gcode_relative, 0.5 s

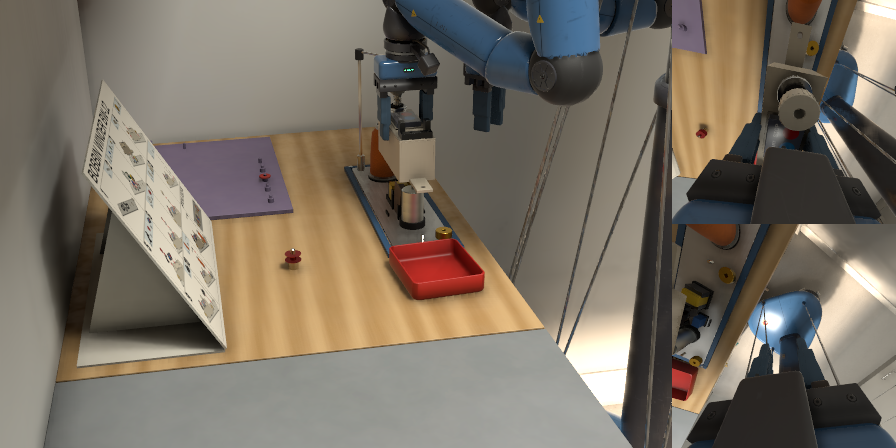R 243 -38 952, 0 0 -100, -8 -100 0, 36. L 312 141 977, 0 0 -100, -74 -67 0, 58. Base. Camera -413 1462 1480, 50 -76 -41, -84 -54 -3

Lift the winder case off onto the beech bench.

T2 G91 G1 X1.7 Y10.4 Z8.7 A0.0 B0.0 C0.0 S47.6
